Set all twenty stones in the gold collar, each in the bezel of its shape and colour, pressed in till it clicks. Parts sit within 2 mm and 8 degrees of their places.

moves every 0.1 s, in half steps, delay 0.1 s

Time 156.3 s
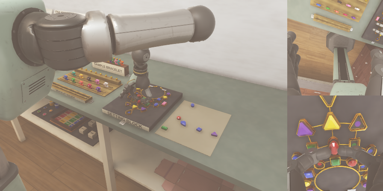C532 R493640455494600504416493554010t500484629i523590639m500512631r477591638e537539398 L408525505500600500594500466126t500576645i523426647m500426647r477426647e360465446

R498502498
hold
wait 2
Rt500501500m500498499r500502499
Rt500501500m500499500r500501500
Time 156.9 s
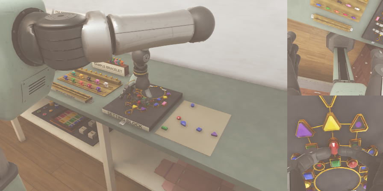C532 R493641455494600504416493554010t500484629i523590639m500512631r477591638e537539398 L408525505500600500594500466126t500576645i523426647m500426647r477426647e360465446

Rt500499500m500501500
hold
Rt500498500m500502500
Rt500497500i500506496m500504500r500505496
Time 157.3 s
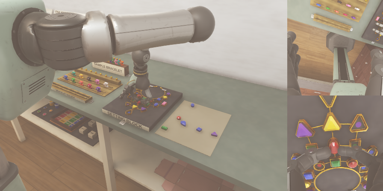C532 R493641455494600504416493554011t500483629i523590639m500512631r477591639e537539398 L408525505500600500594500466126t500576645i523426647m500426647r477426647e360465446

Rt500499500i500509493r500508493
Ri500510492
Ri500508494r500506495
Ri500505496
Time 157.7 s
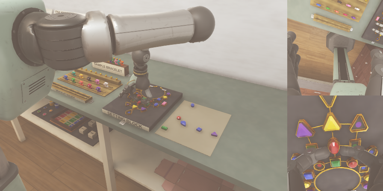C532 R493641455494600504416493554016t500482629i523598633m500516631r477594636e537539398 L408525505500600500594500466126t500576645i523426647m500426647r477426647e360465446

Ri500503498r500505496
Ri500501499
R498496500
R498492500502500504500r500504497
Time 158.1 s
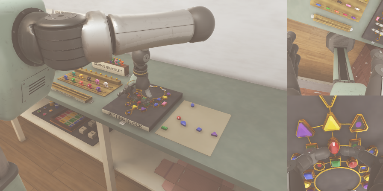C532 R493640455494600503416493554016t500482629i523602630m500516631r477597634e537539398 L408525505500600500594500466126t500576645i523426647m500426647r477426647e360465446

R490490503504500506500i500502498r500504497
R479490509504500506500r500504497
R477498511r500504496
R488510505
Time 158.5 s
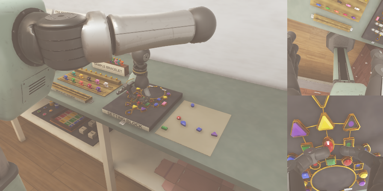C532 R490639457491599506417489554016t500482629i523601631m500516631r477600631e537539398 L408525504500600500594500466126t500576645i523426647m500426647r477426647e360465446

R498518500
R502524496
R502524494
Rt500496505
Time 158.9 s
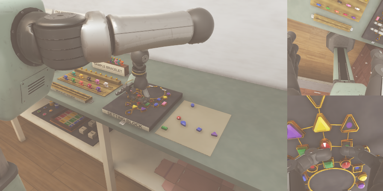C532 R490641457491599506417489554013t500486624i523601631m500516631r477602629e537540398 L408525504501600500594499466126t500576645i523426647m500426647r477426647e360465446

Rt500495507
Rt500494508
Rt500493509
R500506496t500488510m500503500
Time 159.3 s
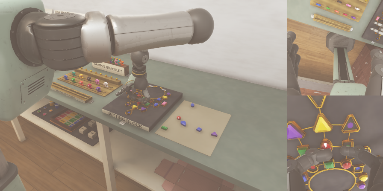C532 R490641457492599506417490554012t500486624i523601631m500516631r477603629e537540398 L408525504501600500594499466126t500576645i523426647m500426647r477426647e360465446

R502490496t500486510
R515482487500496502500t500485509
R533484476500492500500t500487507
R550488463502488500500t500494502
